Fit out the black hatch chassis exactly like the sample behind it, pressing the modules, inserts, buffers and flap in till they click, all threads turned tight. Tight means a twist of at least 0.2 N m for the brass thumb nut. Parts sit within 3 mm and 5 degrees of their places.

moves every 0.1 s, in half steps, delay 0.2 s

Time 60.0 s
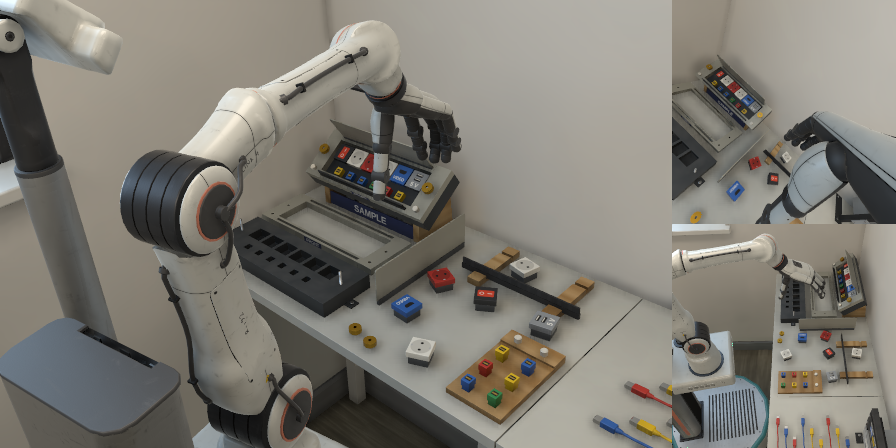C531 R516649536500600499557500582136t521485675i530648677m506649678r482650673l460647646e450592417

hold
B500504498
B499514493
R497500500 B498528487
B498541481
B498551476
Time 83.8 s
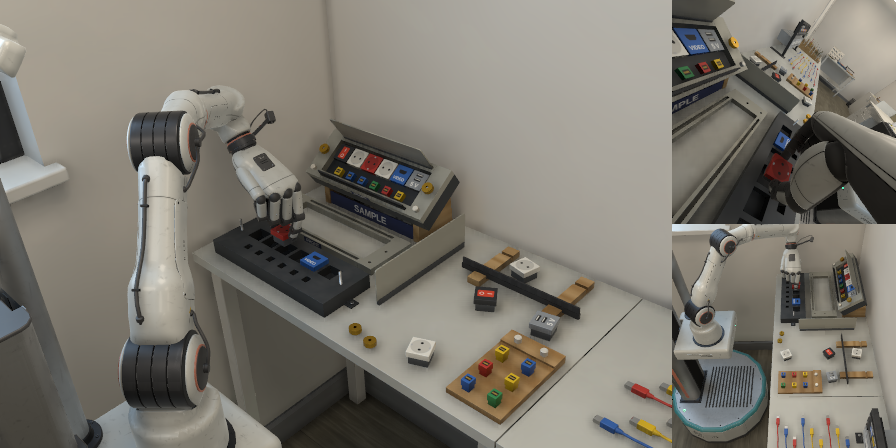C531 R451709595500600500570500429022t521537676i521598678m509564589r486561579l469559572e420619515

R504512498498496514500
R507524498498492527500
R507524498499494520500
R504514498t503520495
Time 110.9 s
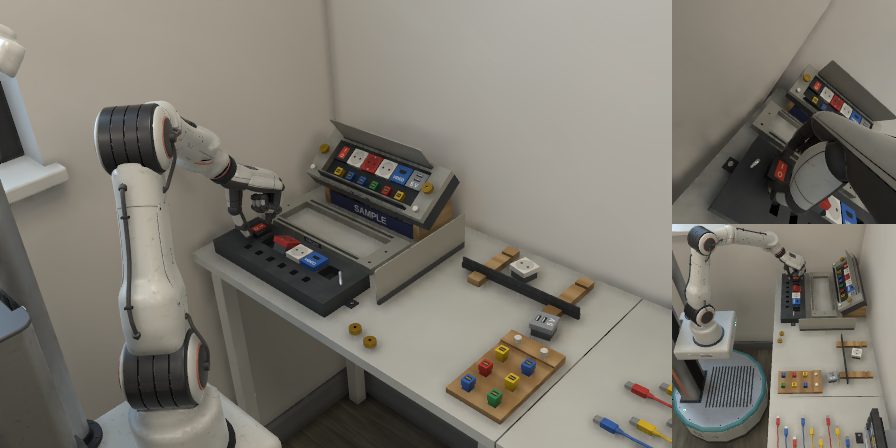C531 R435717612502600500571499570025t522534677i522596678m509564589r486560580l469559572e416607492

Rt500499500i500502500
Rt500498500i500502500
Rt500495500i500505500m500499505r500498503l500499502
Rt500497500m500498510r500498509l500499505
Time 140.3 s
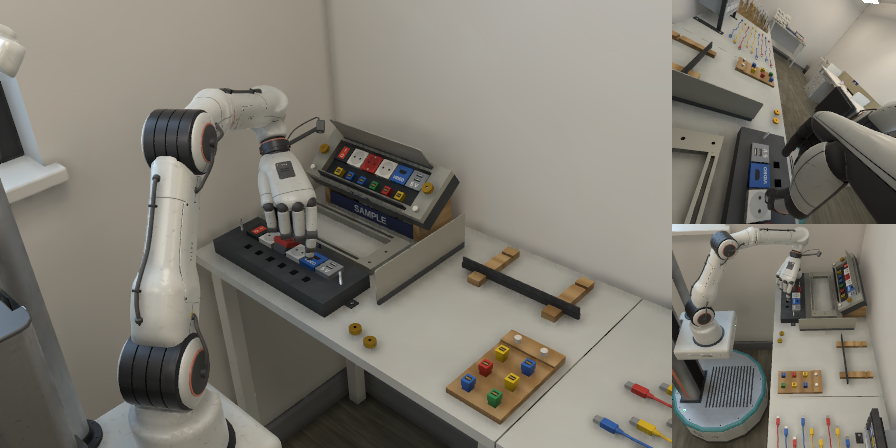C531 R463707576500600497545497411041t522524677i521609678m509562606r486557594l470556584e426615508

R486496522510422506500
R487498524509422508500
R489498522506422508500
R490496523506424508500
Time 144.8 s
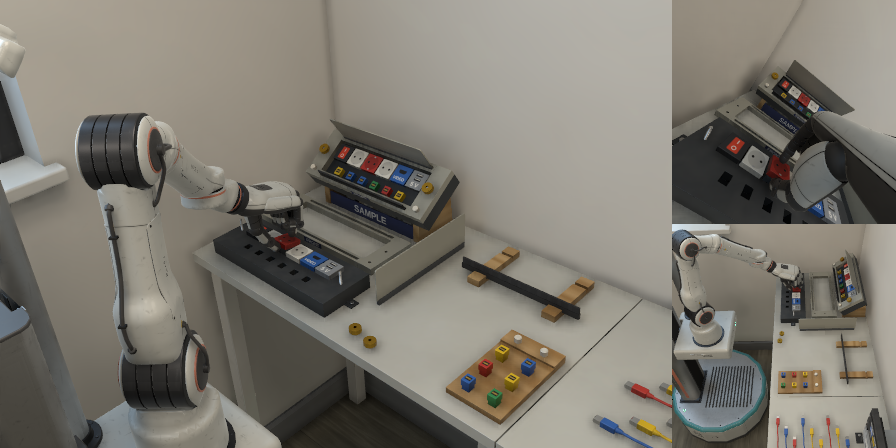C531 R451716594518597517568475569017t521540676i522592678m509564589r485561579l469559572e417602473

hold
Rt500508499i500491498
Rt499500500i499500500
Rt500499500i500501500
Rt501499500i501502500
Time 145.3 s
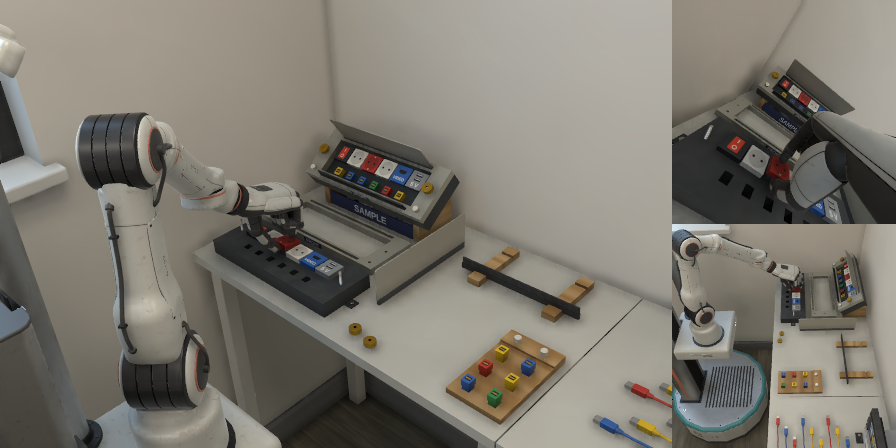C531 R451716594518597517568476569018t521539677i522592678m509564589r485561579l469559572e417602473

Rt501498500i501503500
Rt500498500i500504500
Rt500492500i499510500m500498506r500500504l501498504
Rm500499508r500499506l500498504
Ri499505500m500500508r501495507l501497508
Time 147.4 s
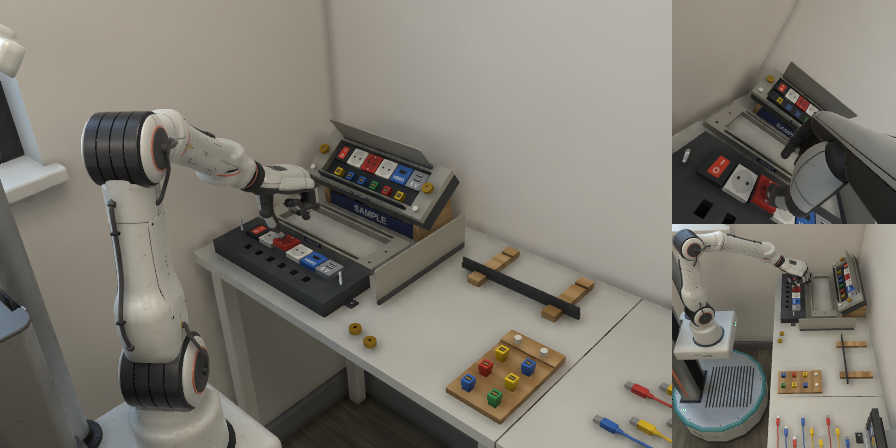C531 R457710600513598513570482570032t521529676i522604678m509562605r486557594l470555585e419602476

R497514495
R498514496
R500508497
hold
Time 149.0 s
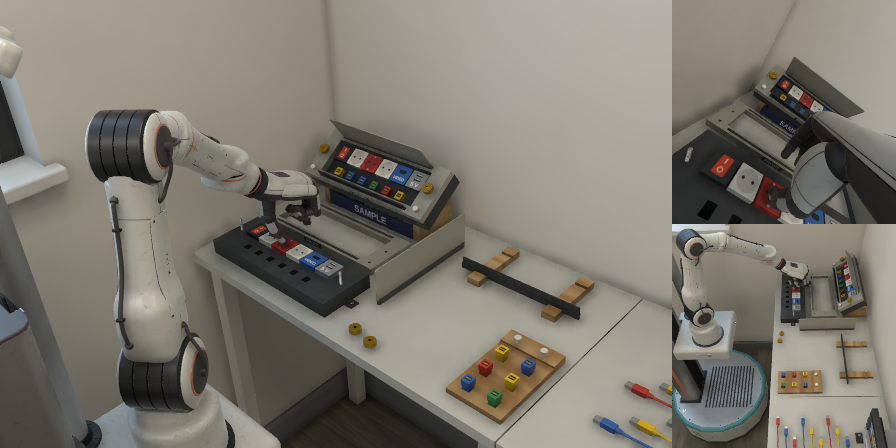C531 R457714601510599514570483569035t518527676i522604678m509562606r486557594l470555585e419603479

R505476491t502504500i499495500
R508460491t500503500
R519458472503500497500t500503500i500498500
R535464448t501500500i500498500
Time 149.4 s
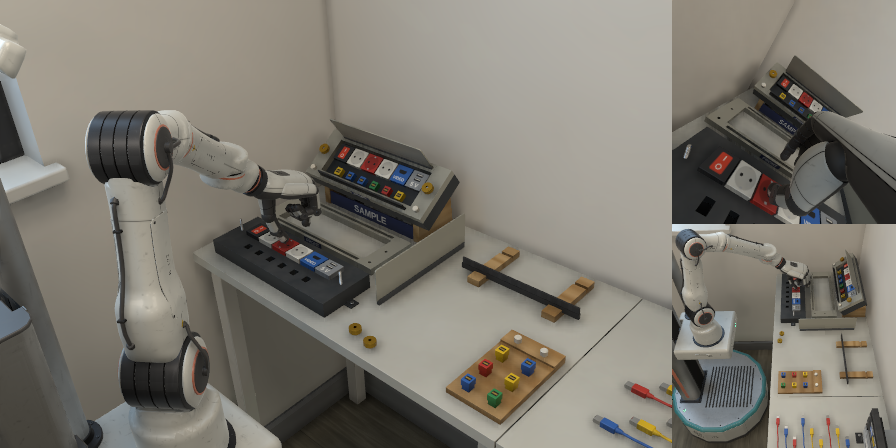C531 R457711600512599512570483569026t521533676i521598678m509562605r486557594l470555585e419602475

R553470424500500500500t501505499i501492498m500500498r500500498l500500499
R563474406499500502500t500500501i500498500m499500500r499500500l500501500
R568482400t500506499i501494499m500500498r500500499l500500499
R571488397499500502500t499500501i499504501m500500501r500500501l500500501
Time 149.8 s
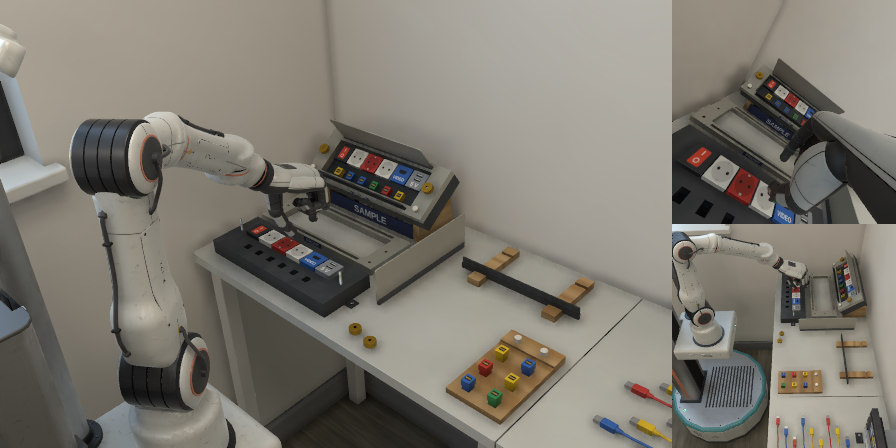C531 R466704587512598512570483570020t522536676i522593677m509562604r486557593l470555584e416601460

R571494397496502502500
R567496402496502502500
R561498412t500499500
R556500421497500500500
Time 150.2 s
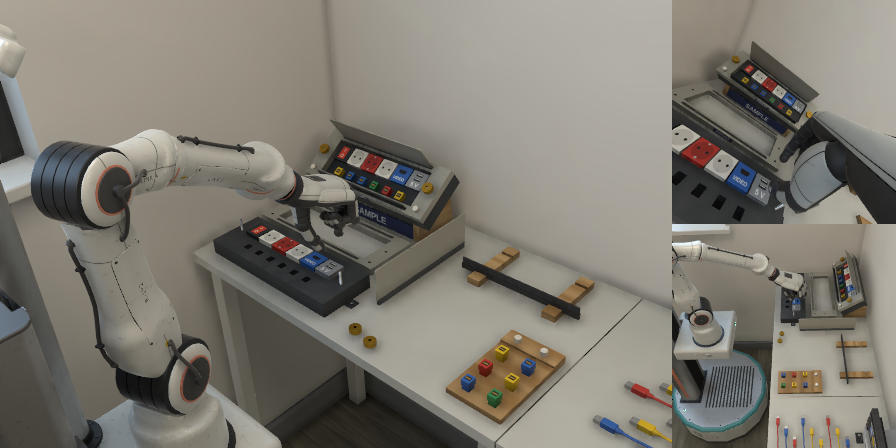C531 R481702565510599511570485570021t521537677i521596678m509562605r486557594l469555585e408603447

R552500426
R550500427496502502500
R550498427
R553500427494500500500
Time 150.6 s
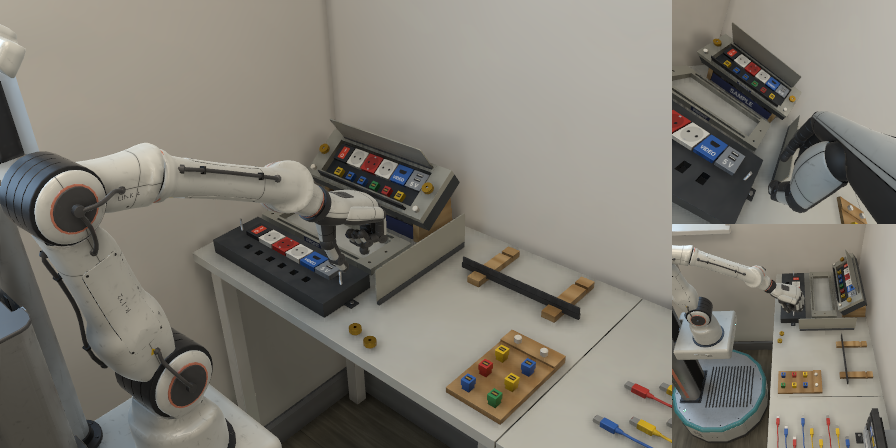C531 R493702548509599510570486570022t521536677i521597678m509562605r486557594l469556585e400604446

R556500421
R558502415
R563502409496500502500
R571504400
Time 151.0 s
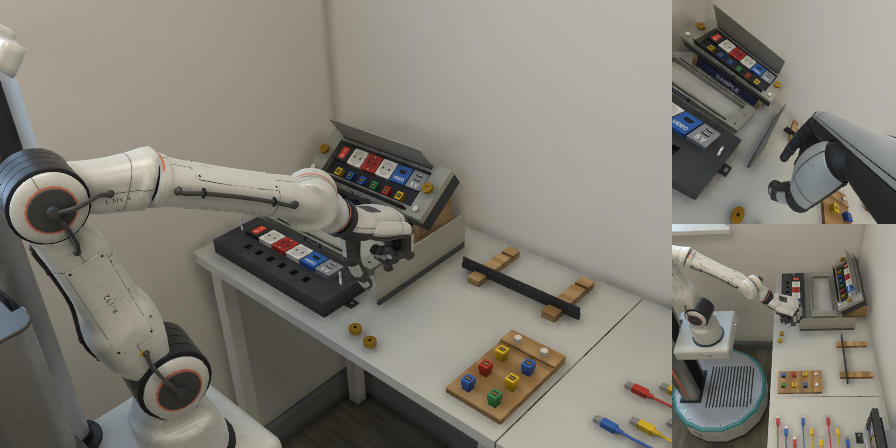C531 R505702531508599509571488570022t521536677i521597678m509562605r486557594l469556585e397604451

R572508396496500502500
R571512397494500500500
R568518400494500500500
R567522402496502502500
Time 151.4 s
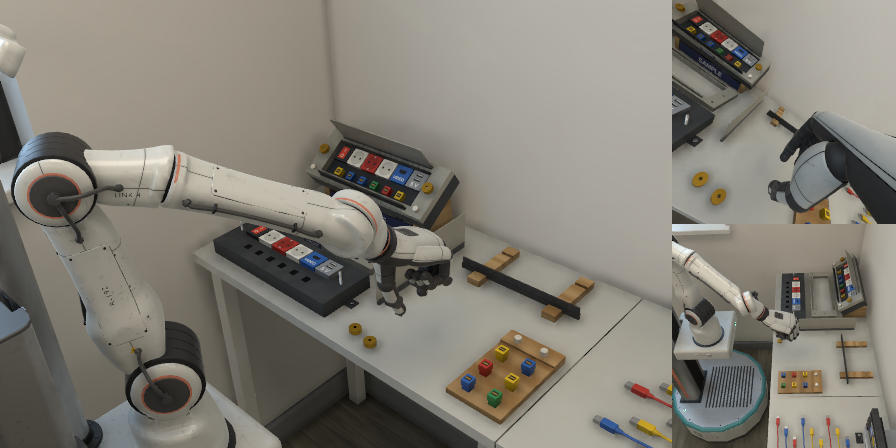C531 R520703510506599508571490570022t521536677i521597678m509562605r486557594l469556585e404602460

R559528414496502502500
R546530432
R532530454494500500500
R519528472
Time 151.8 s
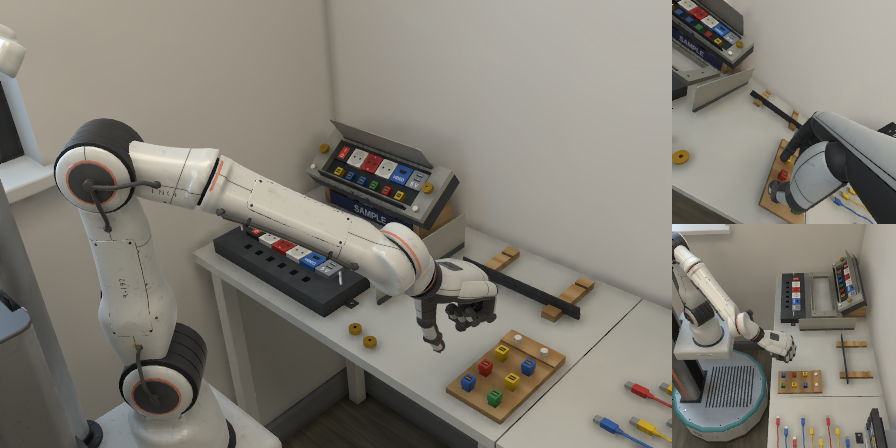C531 R534708490505600507571492570022t521536677i521597678m509562605r486557594l469556585e419601461

R509524487
R504518495
R500512500
hold
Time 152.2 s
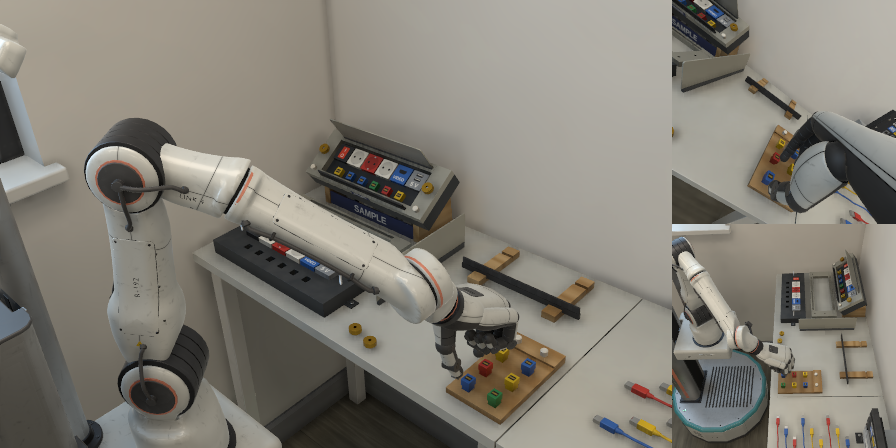C531 R538713484505600505571493570022t521536677i521597678m509562605r486557594l469556585e425602461

hold
hold
hold
hold
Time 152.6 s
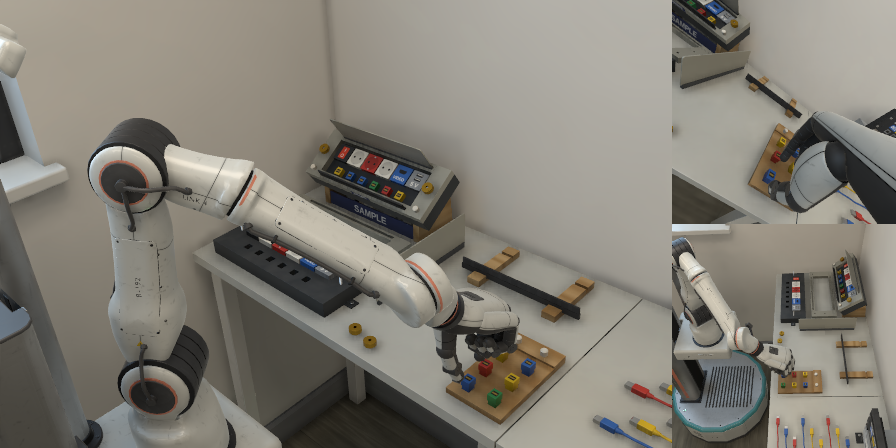C531 R538715484505600505571493570022t521536677i521597678m509562605r486557594l469556585e425602461

R499500502
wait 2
R499526502500502500500t500503500i500498500
R499550502500506500500t500506500i500494500
R499544502t500506500
R500522503t500505500i500494500
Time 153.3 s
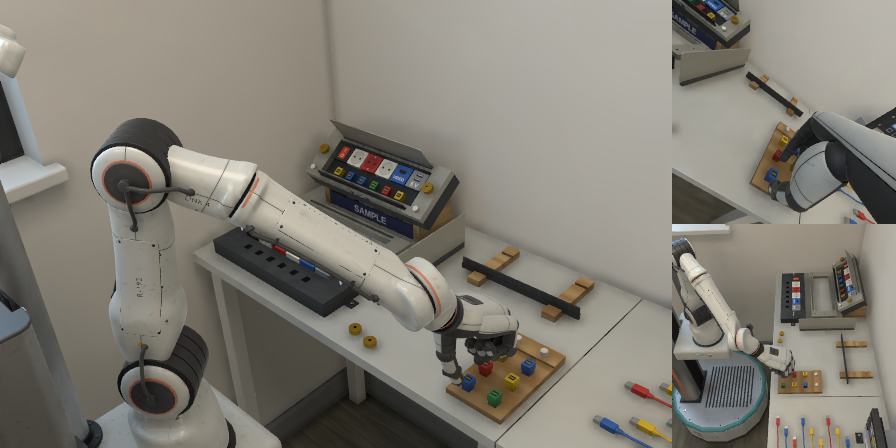C531 R538720485505600504573493569018t521539677i522594678m509562605r486557594l469556585e428602461

R500508503t500505500i500494500
Rt500505500i501494500
R500500500t500505500i501494500
Rt500505500i501494500
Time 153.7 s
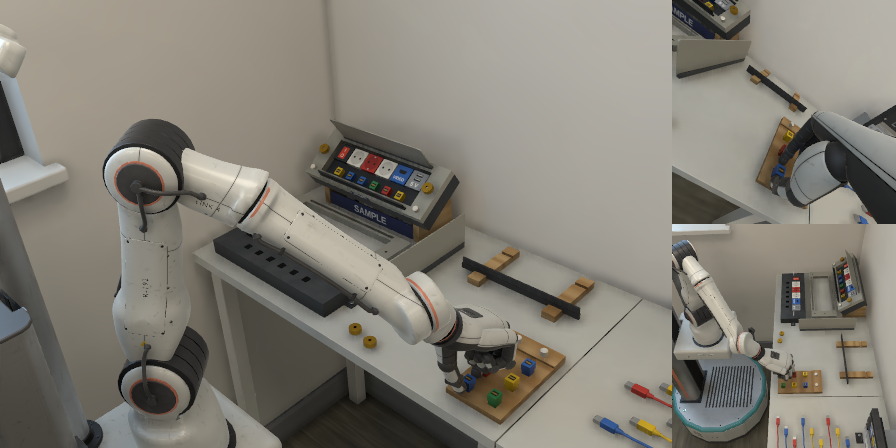C531 R538723485505600505573493568007t522546677i522587679m509562605r486557594l469556585e430602461

Rt500504499i500496499
Rt500510497i501491497m500500497r500501497l501500497
Rt501516494i502485494m500499495r500500496l501501496
Rt501517494i502484494m500500495r500500496
R500496500t502518495i503483495m500500495r500500496l501501496
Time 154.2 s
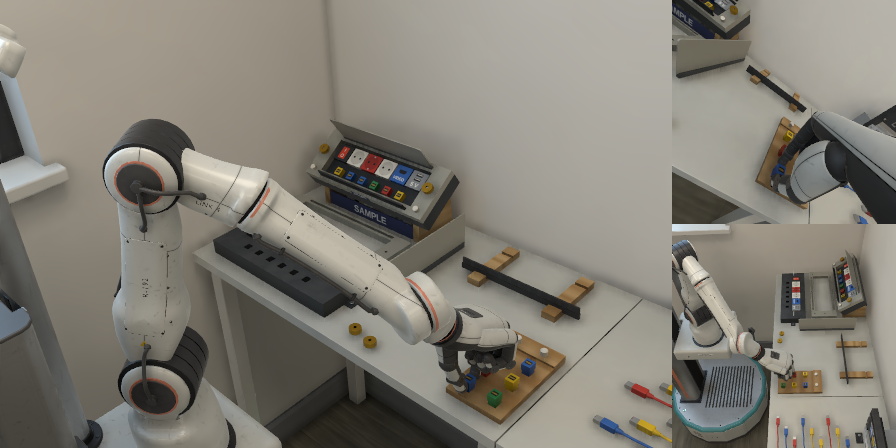C531 R538723485505600505573493568004t521547677i522584678m509562603r486557592l470556583e430602461

R500482500m500500495r500500496
R496466505m500500496r500501496l501501497
R481456518i502483494m500500496r500501496l500501497
R462456538m500500496r500501496l500501497
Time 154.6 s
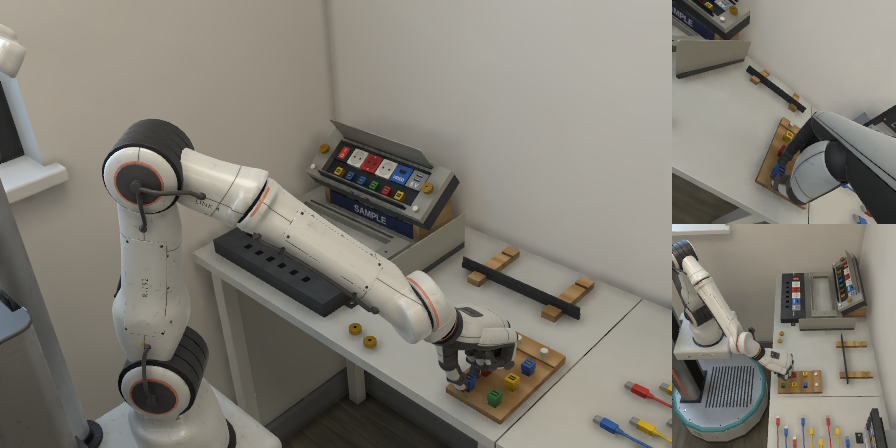C531 R538721485505600504573493568003t521548677i523583679m509562597r486557587l470557578e428602461

R439462564
R422470583m500501496r499501497l500501497
R414480590
R411488593502498501500m500501497r500502498l500501498
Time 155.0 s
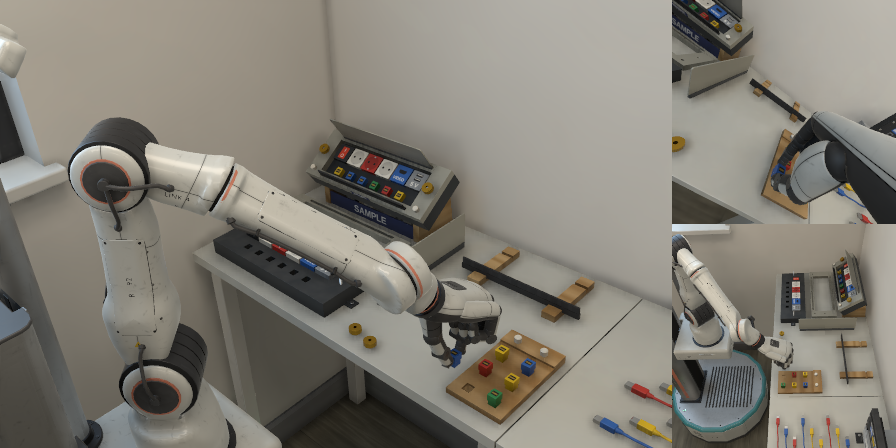C531 R526712498506600504573493568004t521548677i522583678m509562592r486558582l469558574e411601461

R414496592
R416498591m500501499r500502499
R421498585502498501500
R430498574
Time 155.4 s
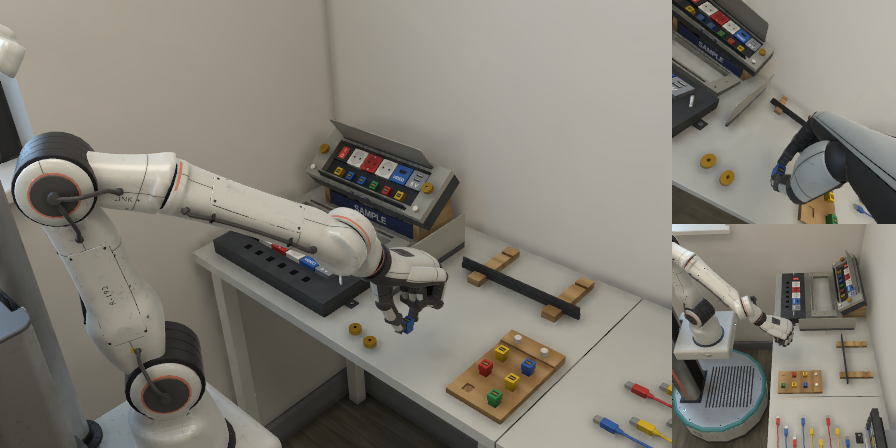C531 R506711518506600504573493568004t521548677i522583678m509564589r486560580l469559572e396604453

R435500568503498503500
R438500565
R442500564
R441500565
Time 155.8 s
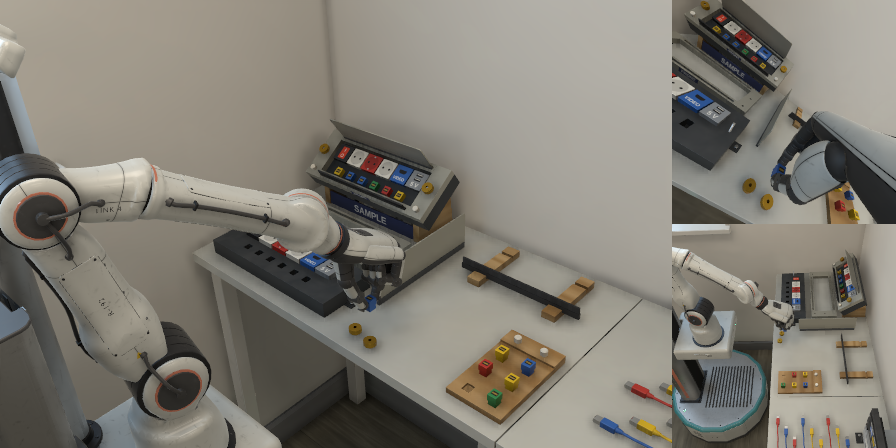C531 R494710531506600504572493569005t521548677i522583678m509564589r486561580l469559572e395605444

R438500565502498501500
R435500568
R430500574
R421500585502498504500
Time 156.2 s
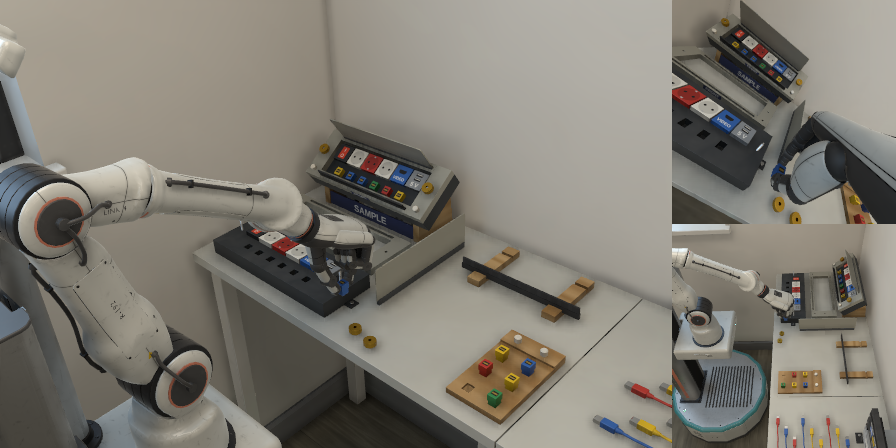C531 R480710545507600504572493569005t521548677i522583678m509564589r486561580l469559572e402605440

R416500591
R412502595
R414502592
R414500592
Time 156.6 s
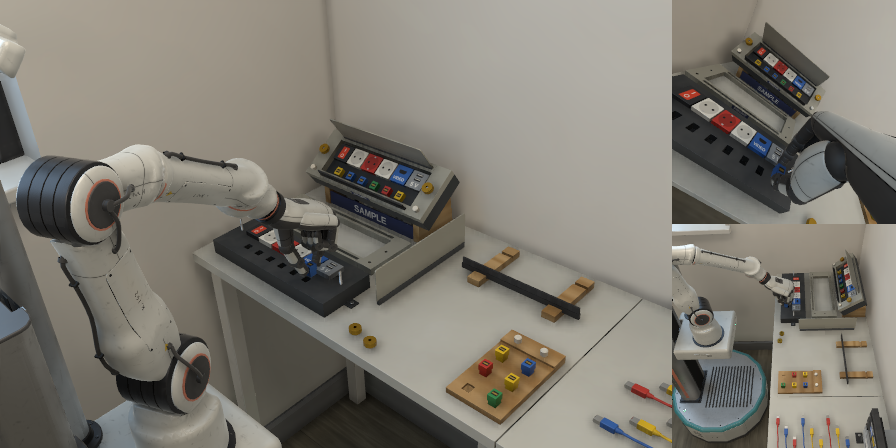C531 R463710564506600504571493570005t521548677i522583678m509564589r486561580l469559572e413602448

R421500585502498501500
R433500574
R447500557
R463502539
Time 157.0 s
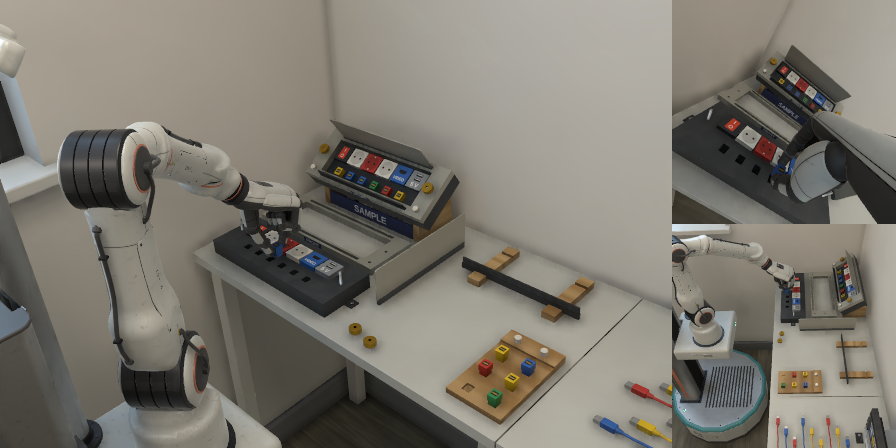C531 R444710584507600504571492570005t521548677i522583678m509564589r486561580l469559572e417601464

R476506524
R488508514
R496506505
R500502500
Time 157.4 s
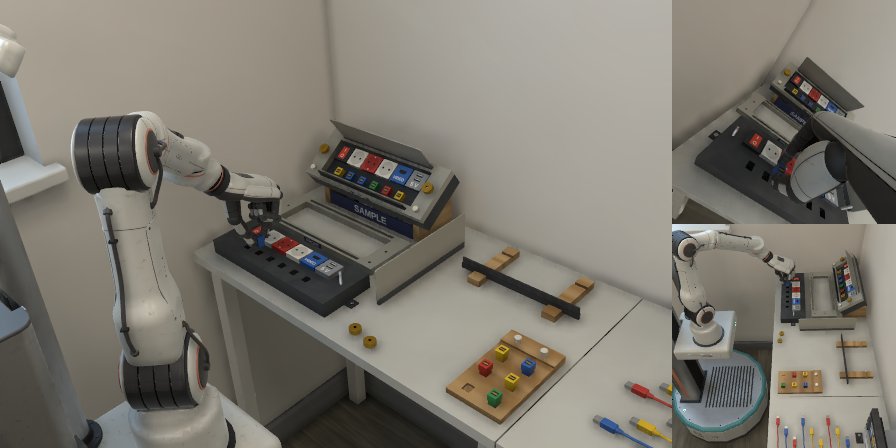C531 R437711592507600504571492570005t521548677i522583678m509564589r486561580l469559572e416602471

hold
R501498498
hold
hold
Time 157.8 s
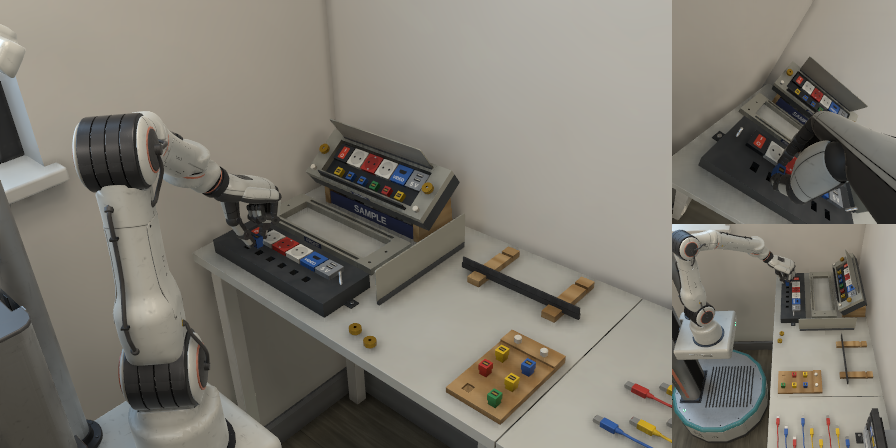C531 R436712593506600505571492570005t521548677i522583678m509564589r486561580l469559572e416602471

hold
R501498496
R502496494
hold
R501498498
hold
R500502497500500497500
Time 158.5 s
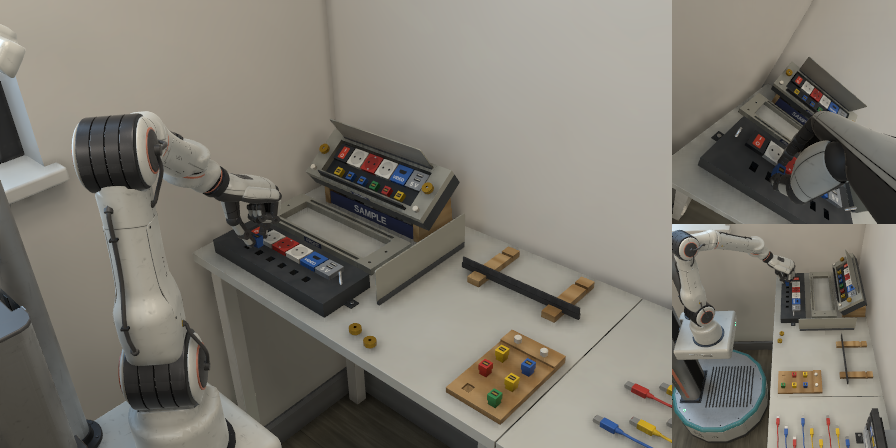C531 R436712592506600505571492570005t521548677i522583678m509564589r486561580l469559572e416602471

R493510496500502482500
R486518498500504463500
R483520501500504457500
R489516501501502472500
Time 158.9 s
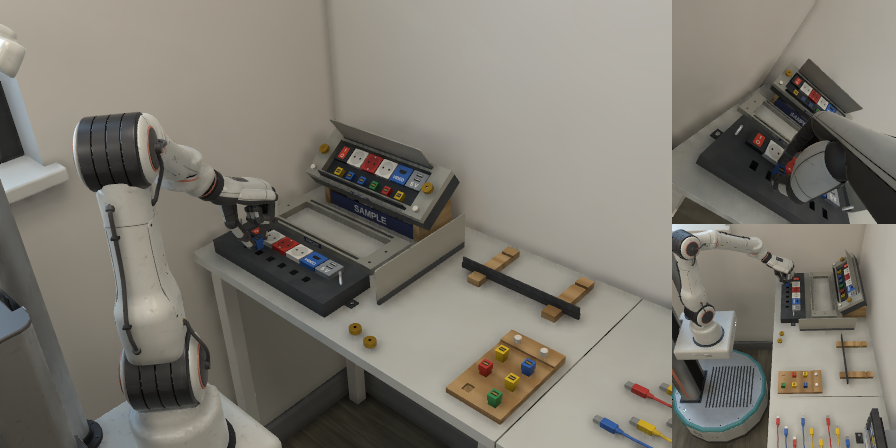C531 R435714592524597505569480569005t521548677i522583678m509564589r486561580l469559572e415602475

R496510499
R497506497
R493502499499500504500
R504502498499500523500
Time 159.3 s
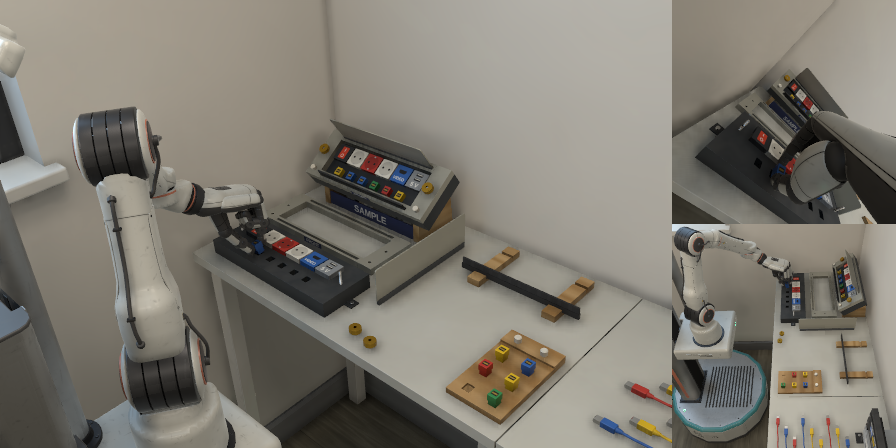C531 R434716592532595505568474568005t521548677i522583678m509564589r486561580l469559572e413603480

R518504497499500544500
R521502497502500544500
R515498498503500524500
R507496498502500507500
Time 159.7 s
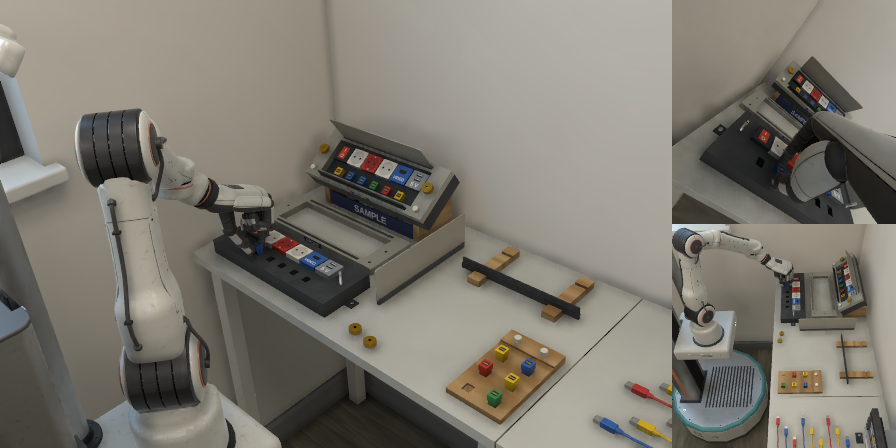C531 R436718592508600504572491568004t521549677i522584679m509564589r486561580l469559572e416602475

hold
hold
R503498497
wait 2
R500500497t501513496i502486495
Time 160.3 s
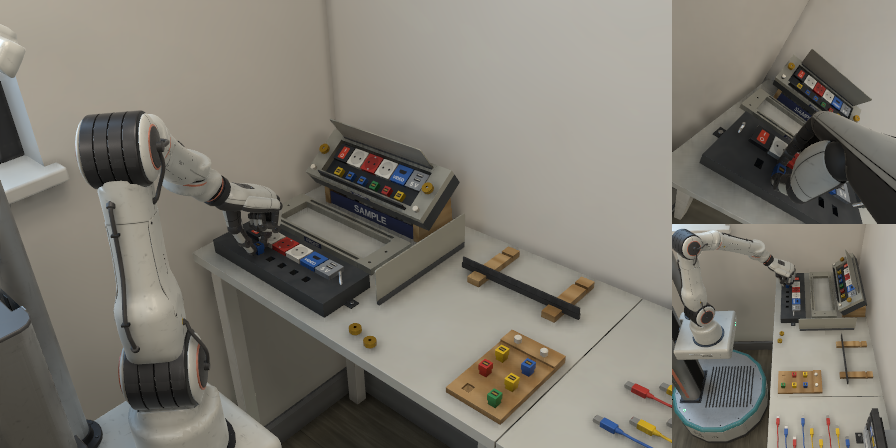C531 R436717592505600505573493568004t522549677i522584679m509564589r486561580l469559572e416602474

R498500496t501505499i501495499
Rt500499500i500501500
R498498496t500499500i500501500
R497496495t500499500i500502500
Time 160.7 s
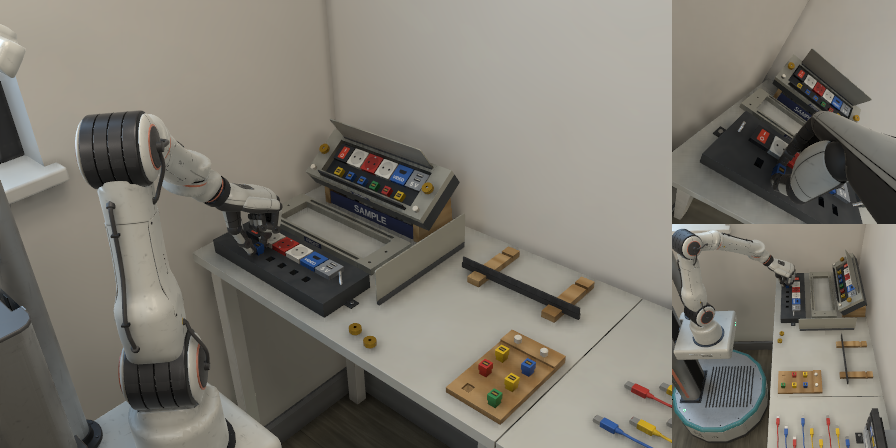C531 R436717592505600505573493568006t522547677i522585679m509564589r486561580l469559572e416602474

R497494495t500498500i499502500
R498484496t500495500i499505500m500499502r500499501l500499501
R503476500501500498500t500491500i499510499m500497505r500499502l501497504
R524474518507500492500t500491499i500510499m500496508r500497509l500498504
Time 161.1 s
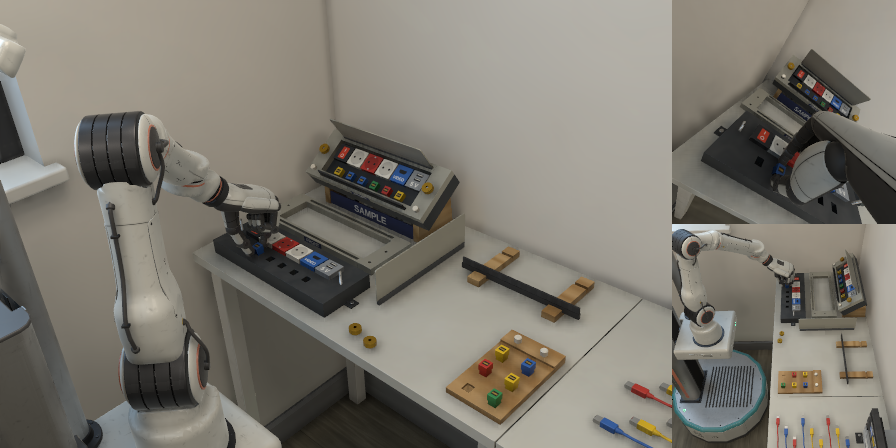C531 R435717591505600505573493568009t521545677i522587679m509564589r486561580l469559572e416602473

R544482535511500488500i500506500m499499509r499499507l501498507
R534504527t500498500r500499504l501499506
R512524508m500500504r500500503l500500504
R501532498m500500503r500500503l500500502
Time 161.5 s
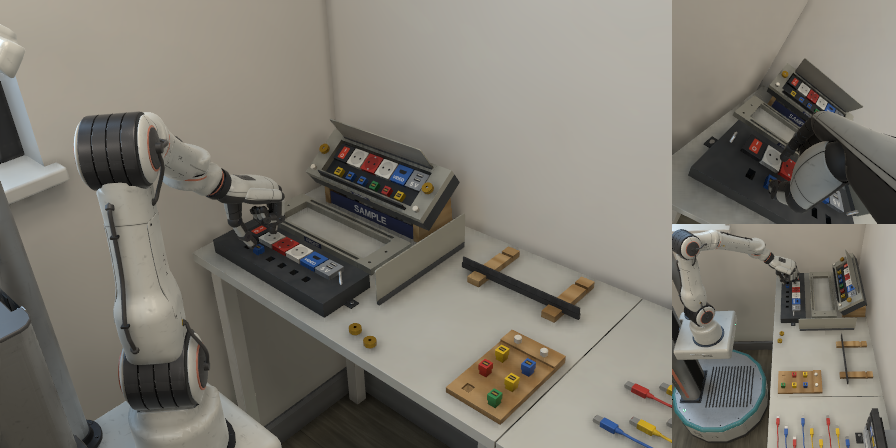C531 R441712597511599509572486568022t521536676i522598678m509561599r486558588l469556579e417602475

R501540496m500500503r500500503l501500503
Rm500501503r500500503l501500502
R505538497t503498501m500501503l501500502
Rt504496502r500499502
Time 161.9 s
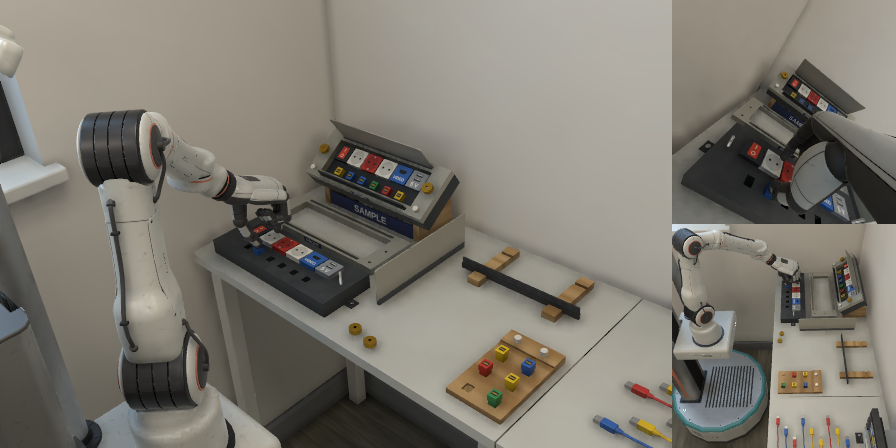C531 R441714597509599510572487568020t519538675i522598679m509561603r486558592l470556584e417602477

hold
R507532495t504497502i500498500
R507512495t503499501i500494499r500500499l500500499
R508490497t503497501i500499499r499500500l500499500
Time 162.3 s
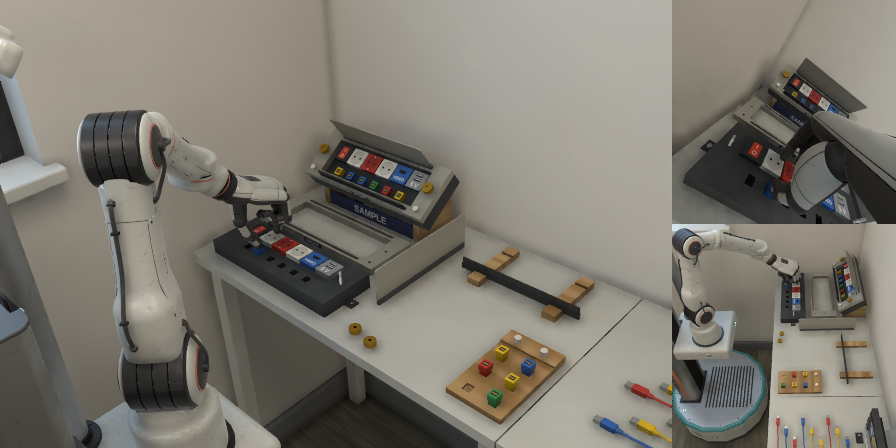C531 R441714597508599509572488569020t519539676i522598679m509561605r486557594l470556585e417602476

R507472495t502497501r500500501
R509462489504500495500r500500501
R525464469t499500500
R543472447
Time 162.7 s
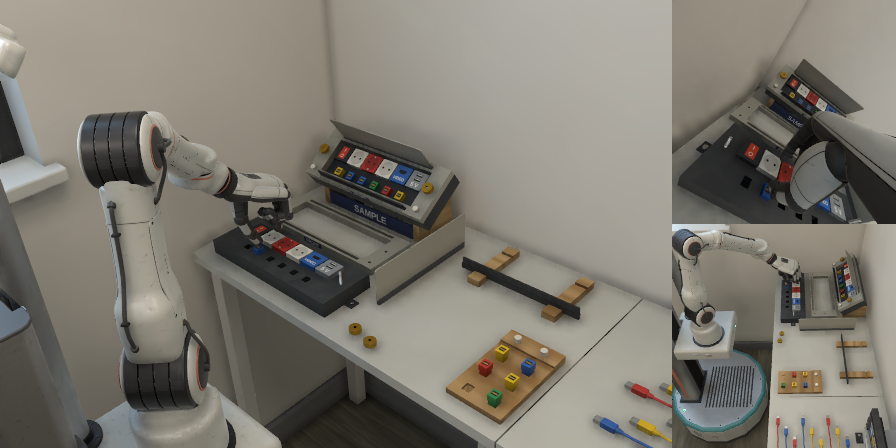C531 R442711597510599509572486568022t522536677i522596678m509562605r486557594l470555585e417602473

R563476425500500500500
R577484408499500502500
R583492402
R584496401497500500500
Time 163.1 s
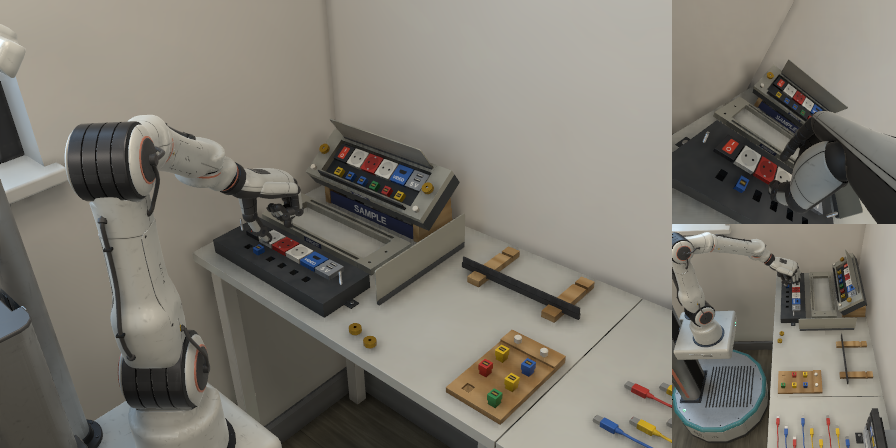C531 R453705584511599510572485568022t521536677i522597678m509562605r486557594l470555585e416601456

R584498401497500500500
R583498402
R573500413
R564500423497502500500
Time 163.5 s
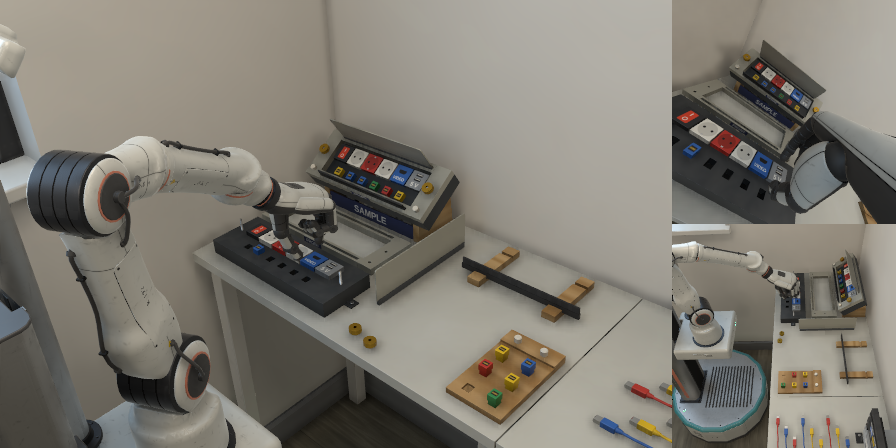C531 R471705562509599509571487569022t521536677i522597678m509562605r486557594l470555585e407604442

R562498429
R558498434496500499500
R555500437
R555500437
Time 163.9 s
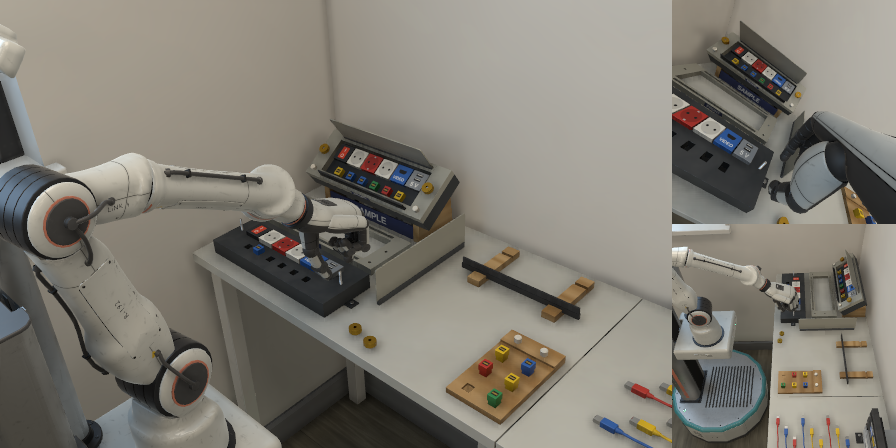C531 R485705546508599509572488569022t521536677i522597678m509562605r486557594l470555585e398606441

R555500434497500500500
R556500432
R559500432497500500500
R566500425
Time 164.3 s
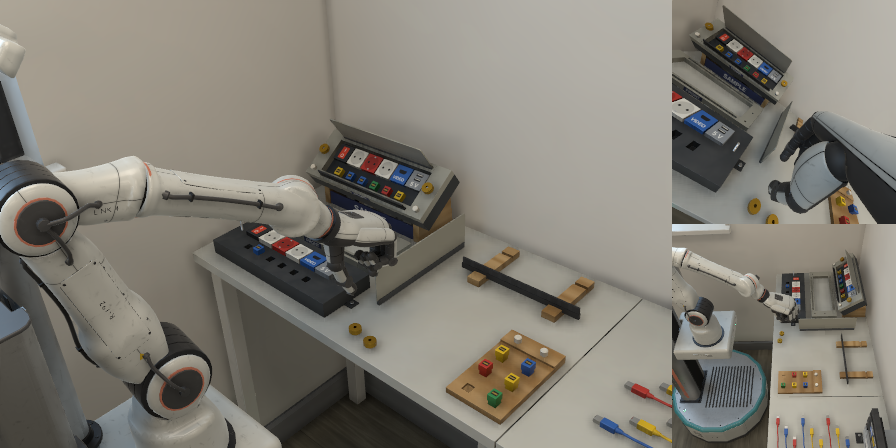C531 R497705532507599508571489569022t521536677i522597678m509562605r486557594l470555585e394605447

R575500414496500499500
R579502407
R584502404496500502500
R585502402
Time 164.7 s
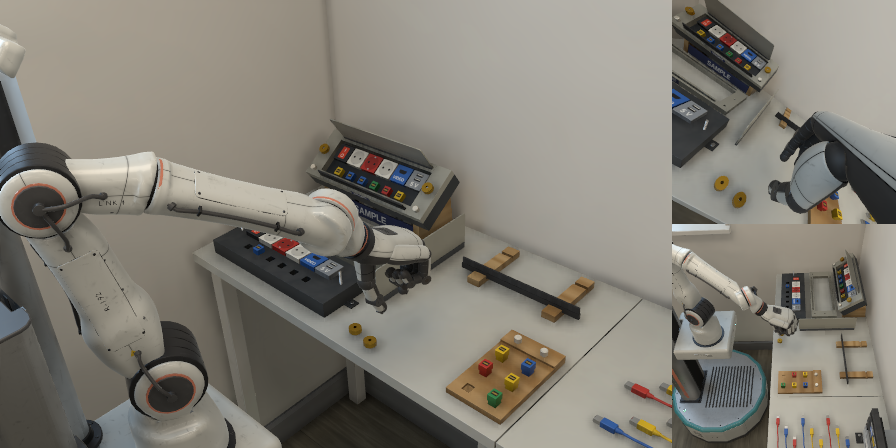C531 R514704513507599507571490569022t521536677i522597678m509562605r486557594l470555585e398603457

R583504402
R583510402496498499500
R581514404
R571520416497500500500
